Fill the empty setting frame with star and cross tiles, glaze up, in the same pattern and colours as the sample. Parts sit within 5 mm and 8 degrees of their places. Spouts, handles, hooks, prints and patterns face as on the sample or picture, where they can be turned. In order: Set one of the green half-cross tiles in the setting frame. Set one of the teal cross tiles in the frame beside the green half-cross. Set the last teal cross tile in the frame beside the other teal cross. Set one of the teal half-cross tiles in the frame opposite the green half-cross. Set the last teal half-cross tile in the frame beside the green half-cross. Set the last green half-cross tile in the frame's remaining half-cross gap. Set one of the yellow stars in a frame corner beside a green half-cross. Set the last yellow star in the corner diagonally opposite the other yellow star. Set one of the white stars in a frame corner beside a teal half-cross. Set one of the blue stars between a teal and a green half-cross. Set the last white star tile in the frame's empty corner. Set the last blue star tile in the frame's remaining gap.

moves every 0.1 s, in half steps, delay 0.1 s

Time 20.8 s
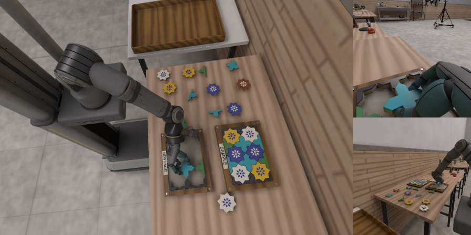C566 R491674272550574455433500426020t512516604i513558605m505538554e432583323

R500524502
R502516500
R502508500
hold
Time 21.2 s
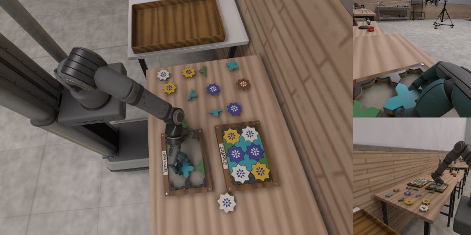C566 R491678272550574455433500426020t512516604i513558605m505538554e434585323

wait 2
R500502500t500503500i500497500
R500504500t499500500i500499500
R500506500t500499500i500501500
Rt500498500i500502500
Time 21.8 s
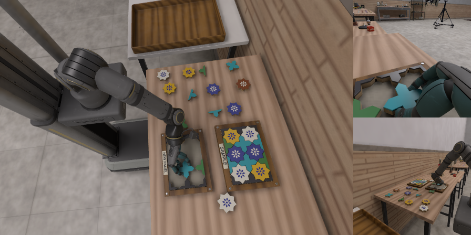C566 R491678272550574455433500426020t512515604i513558605m505538554e434586322

R500506500t500498500i500503500
R500502500t500497500i500503500
R500486500t500491500i500512500m500499503
R503466504t500483500i500520499m500499505
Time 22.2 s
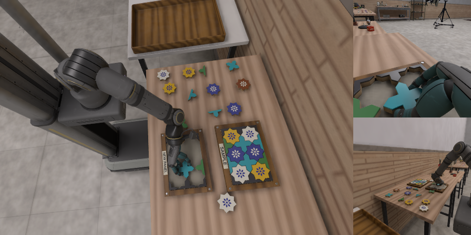C566 R491679272550574455433500426023t513513604i513560605m505538554e435586322

R511450521500496500500t500487500i500515500m500499506
R521444543500490500500t500495500i500507500m500500505
R535458574500484500500t500501500
R547472596500478498500i500499500m500500502
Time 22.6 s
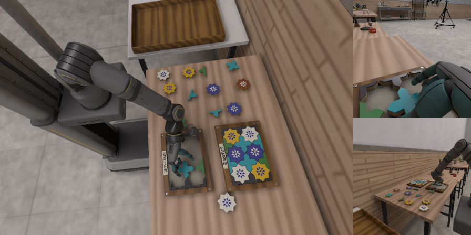C566 R492672275551574456435500424046t513499604i513578605m505536560e432582325

R556488613498474498500i500499500
R558496619497472496500t500501500
R559500621497472496500
R559500621499472496500
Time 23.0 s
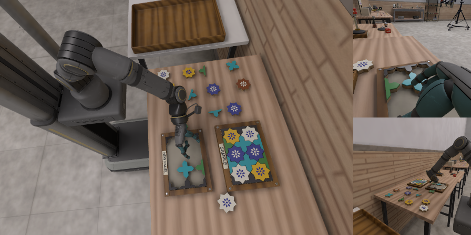C566 R501669292557573463446500416043t513501604i513577605m505536562e433580331

R559500621500472498500e524510527
R558500619500470498500e526514526
R558500619499470496500e527518528
R560500618499470496500e527520532
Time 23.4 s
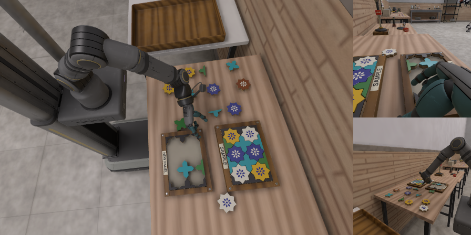C566 R511669313564572472460500408043t513502604i513577605m505536562e438581336

R559500621499472496500e529522534
R558500619499472496500
R558500619499472496500
R558500619499472496500
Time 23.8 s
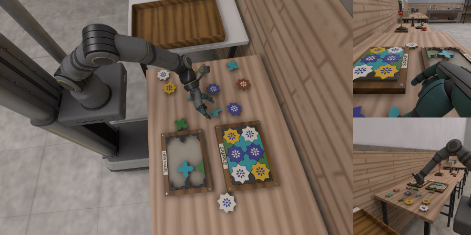C566 R522669334569570483476500403043t513502604i513577605m505536562e442585342

R560498618499470496500
R560498618499470496500
R558500619501470496500
R558500619501472496500
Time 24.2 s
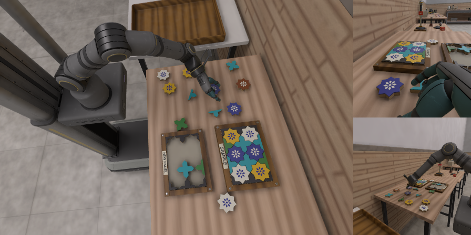C566 R532669354572569495493500400043t513502604i513577605m505536562e447590349

R558500619501472496500
R560500618499472496500
R560502614499472496500
R557508611501472496500
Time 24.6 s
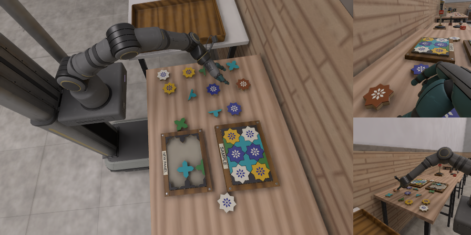C566 R542669375573568507509500400043t513502604i513577605m505536562e452597357

R549520596501476496500
R540532577501480496500
R526538551502486498500
R514538528
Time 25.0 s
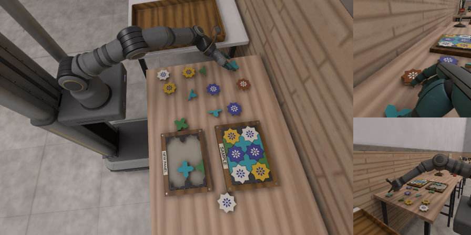C566 R551672392573566517523500403043t513502604i513577605m505536562e454608366

R506526511
R502514502
hold
hold
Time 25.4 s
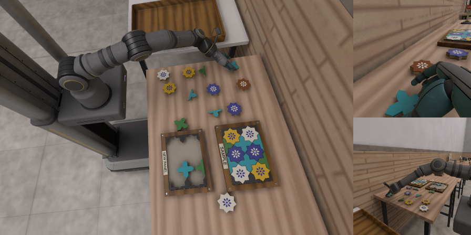C566 R553677396572566520526500403043t513502604i513577605m505536562e455613369

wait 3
R499498496
hold
hold
R500498498
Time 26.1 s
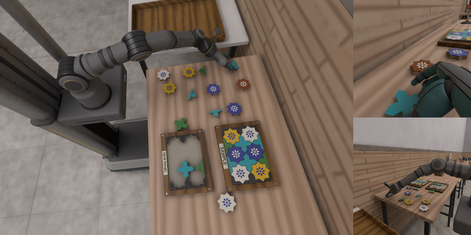C566 R553677396573566520526500404043t513502604i513577605m505536562e455613368

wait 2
R502514500t500505500i500495500
R504526499t500511500i500489500
R504526501500498500500t500511500i500489500
R502516500t500510500i500489500
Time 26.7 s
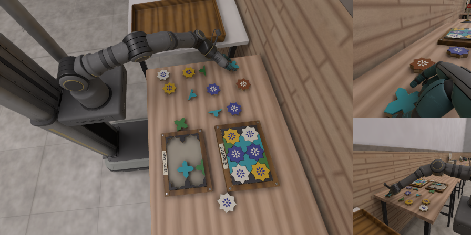C566 R553680396573566520526500404033t513508605i513570606m505536562e455614369

Rt500509500i500489500
Rt500508500i500494500
Rt500507500i500495500
Rt500500499i500495499
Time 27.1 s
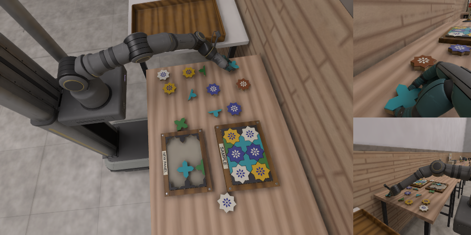C566 R553681396572566521527500404020t513517605i513561606m505536562e456616369

Rt500504499i501490498m500500498
R500498498t501509498i502487497m500500497
R500488500t501511498
R500472498t501512498i501490498m500500497
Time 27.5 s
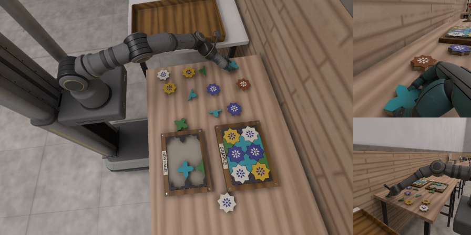C566 R553681396572566521527500404019t513516604i513558605m505536560e456616369

R497452492t501507499i500494499
R489438479500498500500m500500497
R472442452500492500500e487418443
R455454420500488500500t500506499m500500498e478402420
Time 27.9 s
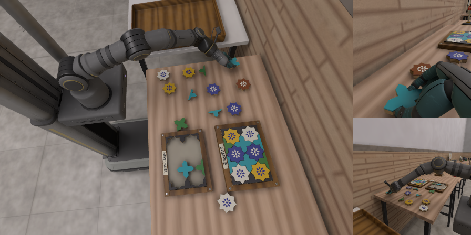C566 R553673395572566521528500404019t513516604i513558605m505536557e455611367

R442472396500484500500m500501498e466400410
R434486383500482500500t501508499i501492498e457406414
R429496377500482500500t501509499i501491498m500501498e449418419
R428500375500482502500t501511498i501490497
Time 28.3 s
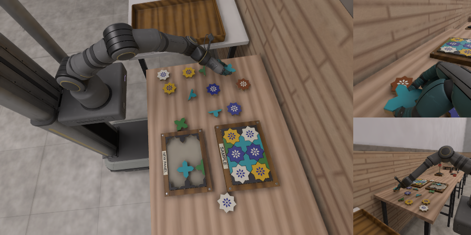C566 R543668378571565528537500407019t513516604i513558605m505537555e450594353

R427502378500482502500t501512498i501489497
R429502377500482502500t501513497i501487497m500500499
R429502377500482502500t501514497i502487497
R429502377500482502500
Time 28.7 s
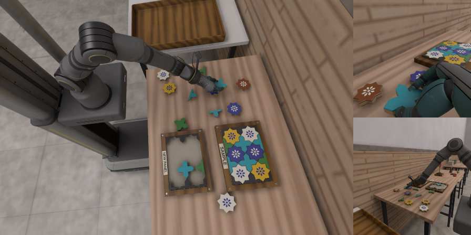C566 R531668357567565535546500411018t513517604i512558605m505538553e440583341

R429502379500482500500t501512498i502488497
R429502379500482500500t500510498i501489497
R429500379500480500500t500506499i500493499e427488418
R429500379498480502500t500505499i501494499m500500501e420496415
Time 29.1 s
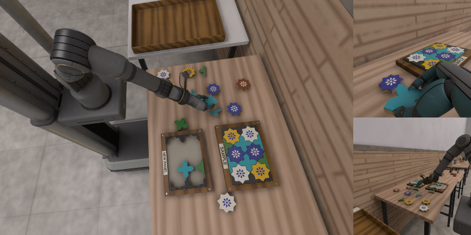C566 R519669337563565542555500417018t513517604i513558605m505538553e430577330

R431500379498480500500e414506412
R431500379500480500500
R431500379500480500500m500500501
R433498381500482500500
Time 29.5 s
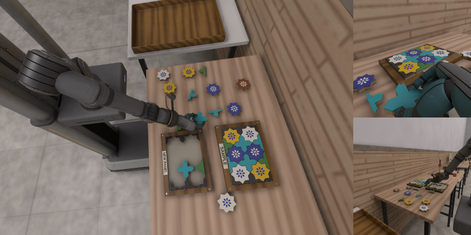C566 R507669317558566549564500423019t513516604i513558605m505538554e416578315

R442500400500484500500
R455500420500488500500
R466500436498490500500
R472502446498492500500
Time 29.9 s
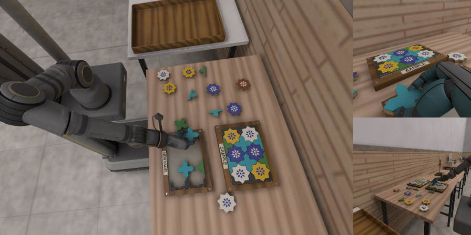C566 R497669302553565554571501430019t513516604i513558605m505538554e397587301

R471502440498492498500e366684441
R465504432498494498500e375704462
R469510444500492498500e413662487
R479520467e458600500
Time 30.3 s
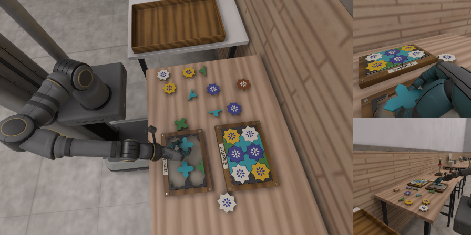C566 R492670291550566556574500433019t513516604i513558605m505538554e376612291

R492522487e486552500
hold
hold
hold
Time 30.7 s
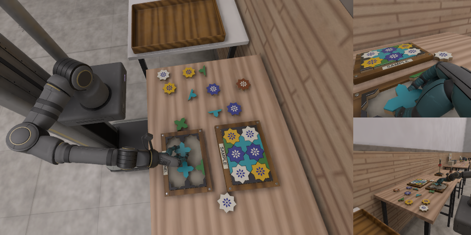C566 R490672288549566557575500434019t513516604i513558605m505538554e371625291

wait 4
R502500502
hold
hold
R505502503495502505500
R507504503489504508500t501504500i500495499m500500501
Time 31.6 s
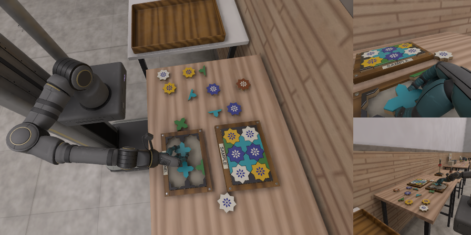C566 R490673289549566557575500434019t513516604i513558605m505538554e371625291

R507510505491504507500t501503500i500496499
R505518503495502505500m500499502
R502524502
R502524500
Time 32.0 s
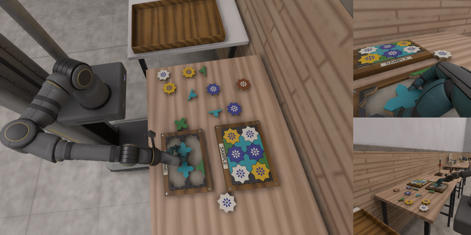C566 R491674289548570553574500433020t513516604i513558605m505537555e374617290

R500518500
hold
hold
hold
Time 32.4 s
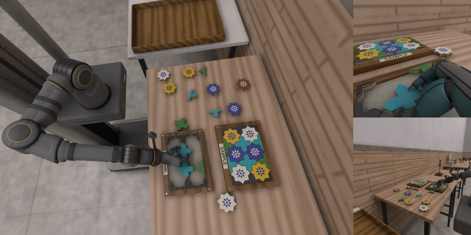C566 R490678289548570553574500433019t513516604i513558605m505537556e375618290

R502500502
hold
hold
hold
Re504492501
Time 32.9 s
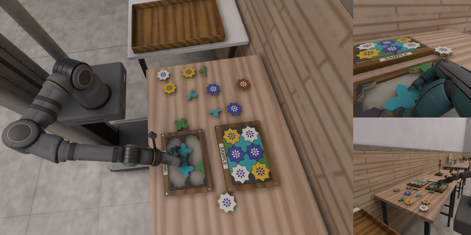C566 R491678289548570553574500433019t513516604i513558605m505537556e376618290

Re510476502
Re512470502
Rt500504500m500500501e517464504
R502502498500498500500t500502500i500498500
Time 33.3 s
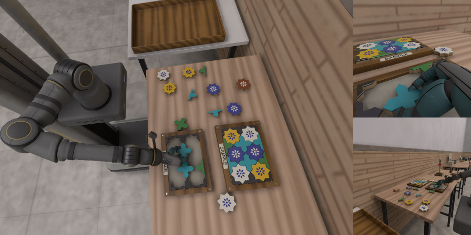C566 R491678289548570553574500433019t513516604i513558605m505537556e377615290

R502504498t500499500i500501500m500500499
R502504498500496500500i500501500m500500499
R500504500t500498500i500502500
R500506500t500497500i500502500
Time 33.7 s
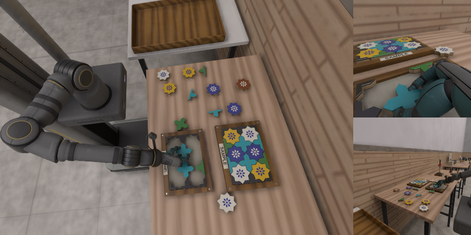C566 R491678289547570554575500434021t513514605i513559605m505536556e378614290

Rt500495500i500504500
R502490500t500492500i500511500m500500503
R502470502t500495500i500509500m500500502
R504456514500506502500t500498500m500500506
